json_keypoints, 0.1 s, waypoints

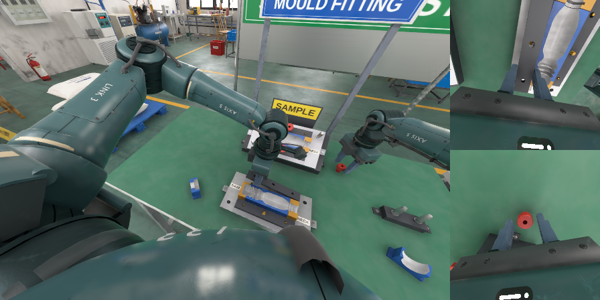R 621 -238 39, 2 -1 -100, -87 -50 -1, 44. L 405 43 80, 0 -1 -100, -100 1 0, 30. Base. Head 24 46. Camera 103 33 496, 64 28 -72, 40 -91 0
{"right": {"points": [619.3, -237.6, 158.9, 649.2, -222.1, 39.3, 593.4, -254.4, 38.5]}, "left": {"points": [404.7, 43.9, 200.1, 380.1, 43.3, 80.0, 429.7, 43.0, 80.1]}, "base": [0.0, 0.0, 0.000], "head": [0.417, 0.798]}

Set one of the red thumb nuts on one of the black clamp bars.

{"right": {"points": [619.5, -238.4, 152.9, 637.2, -229.2, 33.1, 605.5, -247.4, 32.7]}, "left": {"points": [403.6, 43.7, 194.1, 385.6, 43.2, 73.9, 424.2, 43.2, 74.3]}, "base": [-0.2, 0.0, 0.000], "head": [0.413, 0.796]}
